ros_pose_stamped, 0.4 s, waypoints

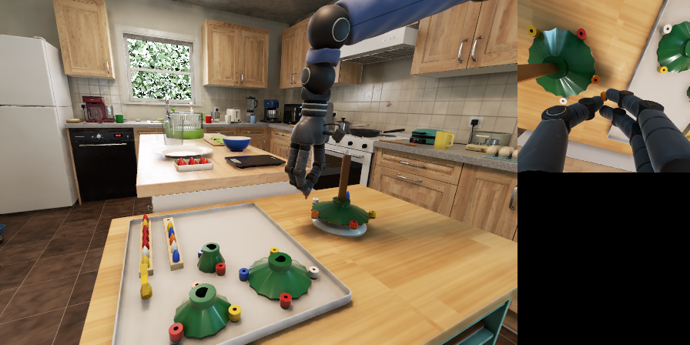R 715 -244 126, 3 0 -100, 7 100 0, 0, tips 0 -12 176, 15 12 179, -15 3 175. Base. Camera 370 261 318, 69 -67 -26, -69 -72 3
pose: {position: {x: 0.7150, y: -0.2443, z: 0.1256}, orientation: {x: 0.036, y: 0.999, z: -0.001, w: 0.017}}
gripper: {position: 0.0000}
thumb: {thumb_x: 0.0000, thumb_y: -0.0118, thumb_z: 0.1761}
index: {index_x: 0.0152, index_y: 0.0124, index_z: 0.1790}
middle: {middle_x: -0.0152, middle_y: 0.0033, middle_z: 0.1754}
base: {forward: 0.0000, left: 0.0000, turn_left: 0.000}

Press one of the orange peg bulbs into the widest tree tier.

pose: {position: {x: 0.6992, y: -0.2637, z: 0.1116}, orientation: {x: 0.003, y: 1.000, z: -0.005, w: 0.015}}
thumb: {thumb_x: 0.0000, thumb_y: -0.0098, thumb_z: 0.1751}
index: {index_x: 0.0152, index_y: 0.0044, index_z: 0.1760}
middle: {middle_x: -0.0152, middle_y: 0.0063, middle_z: 0.1764}
